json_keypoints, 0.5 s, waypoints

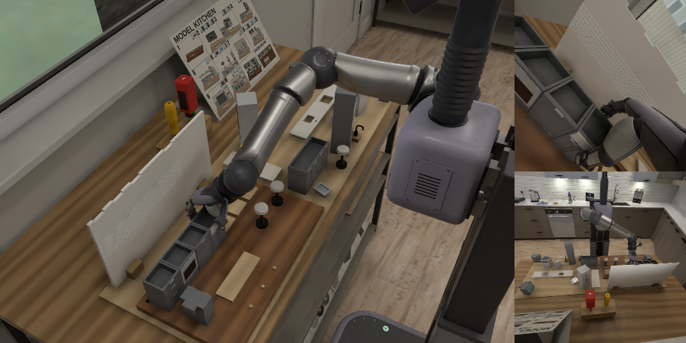R 490 189 106, 0 -1 -100, 100 0 0, 64, tips 12 1 104, 20 78 105, 5 78 105, -8 34 55. Base. Camera -8 785 993, 37 -62 -69, -88 -48 -4
{"arm": {"points": [490.0, 189.6, 225.7, 447.5, 188.5, 105.8, 532.0, 188.6, 105.6], "thumb": [12.4, 0.9, 104.1], "index": [20.2, 77.9, 105.1], "middle": [5.5, 77.8, 105.1], "ring": [-8.1, 33.6, 55.1]}, "base": [0.0, 0.0, 0.000]}

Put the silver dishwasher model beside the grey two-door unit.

{"arm": {"points": [490.2, 188.9, 266.3, 447.7, 187.7, 146.4, 532.2, 187.8, 146.3], "thumb": [12.5, 1.0, 104.1], "ring": [-8.1, 33.3, 55.3]}}
